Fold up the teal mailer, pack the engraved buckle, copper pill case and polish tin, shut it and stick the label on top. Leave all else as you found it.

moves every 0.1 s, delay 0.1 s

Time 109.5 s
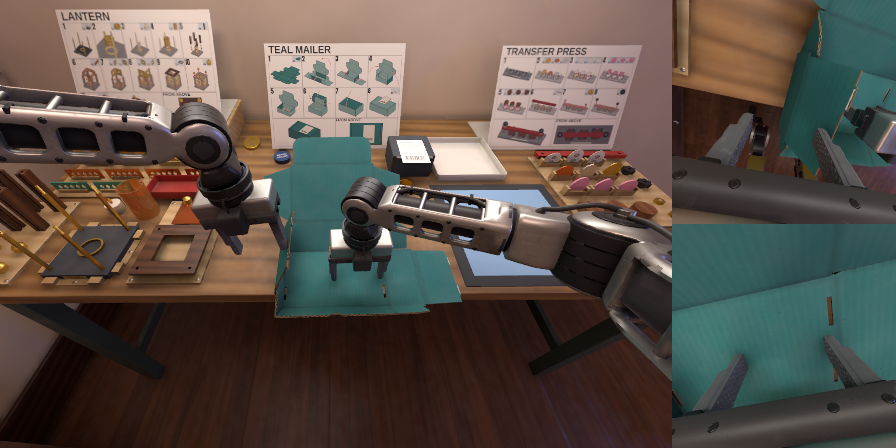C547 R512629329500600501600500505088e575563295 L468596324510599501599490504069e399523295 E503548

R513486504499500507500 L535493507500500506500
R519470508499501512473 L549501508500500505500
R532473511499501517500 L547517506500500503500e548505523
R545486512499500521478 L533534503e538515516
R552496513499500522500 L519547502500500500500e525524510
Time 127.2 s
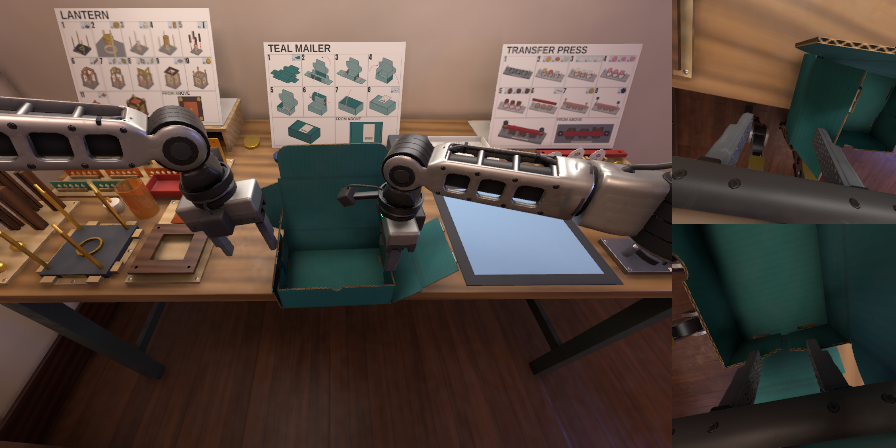C547 R526612330500600500496500600052e589549295 L466598324517599501598483504069e394524291 E503548

L525516502
L521520502
L515520502e515505511
L509519502500500501500e513504509
L506514501500500509500
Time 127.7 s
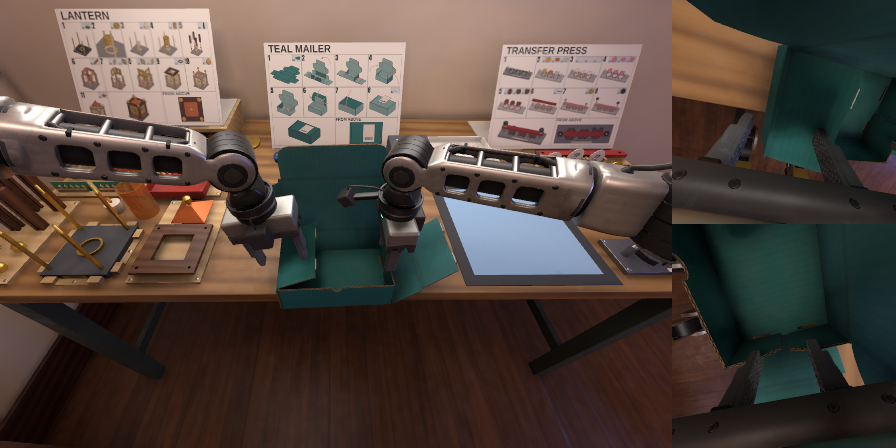C547 R526613330500600500495500600052e589549295 L477608325517599501598483504069e405528299 E503548

L503511501499500517495
L502514501499500513500
L501520501499500505495
L500524501
L499525501500500500491
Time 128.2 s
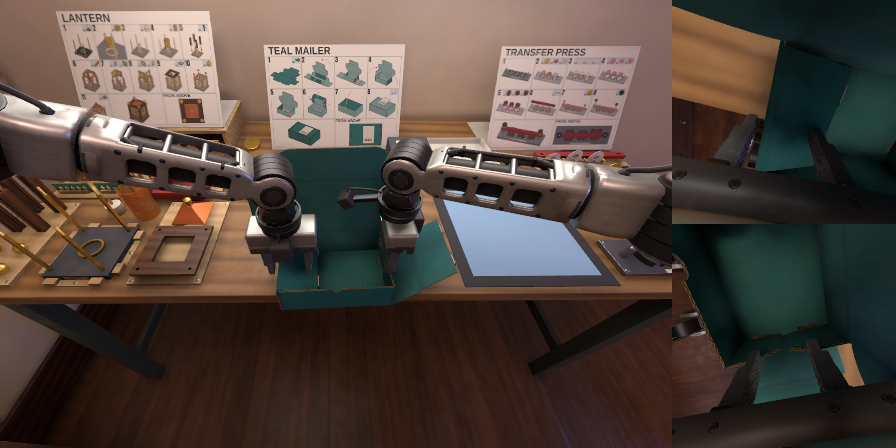C547 R526614330500600500496500600052e589549295 L479619325500600500600500504059e417533306 E503548

L497523501
L493519501500501500485
L492512501
L493506501500500500487
L494502501
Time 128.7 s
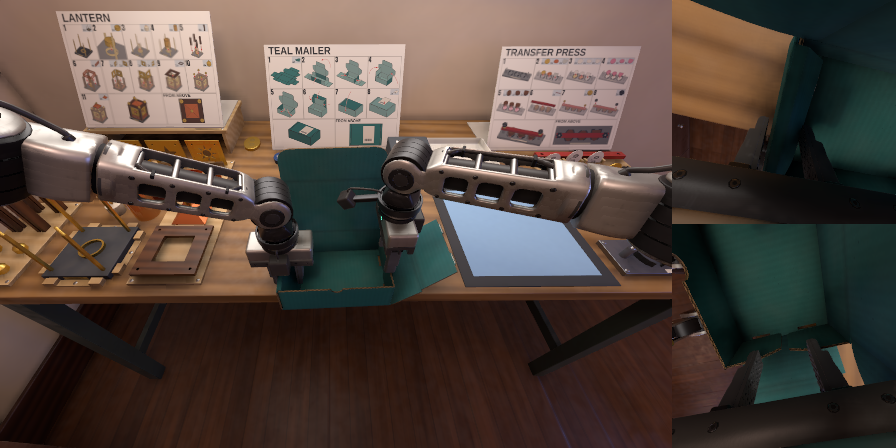C547 R526614330500600500495500600052e588549295 L477626325500600500600500504027e416537305 E503548

L492502501500500501490
L493502500499500501490
L494503500499500502490
L496503500500500503490
L496503500500500503490
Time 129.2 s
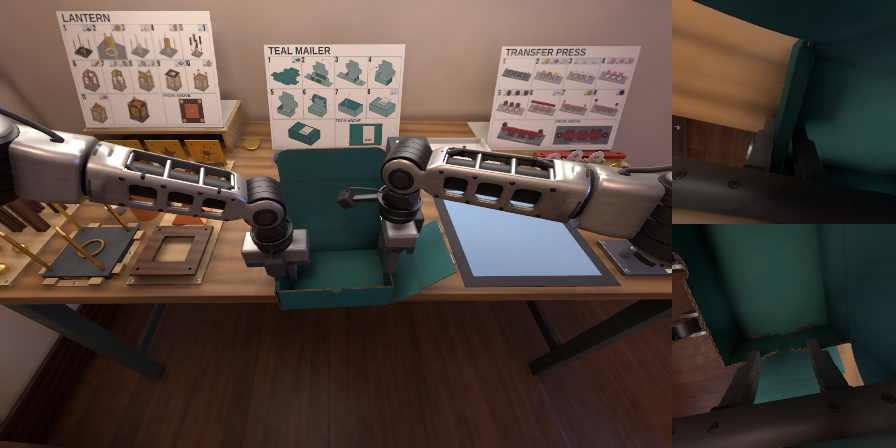C547 R526614330500600500495500600052e588549295 L475626325502600500600498504020e414537304 E503548

hold
hold
hold
L497504500499500502491
Le503496502
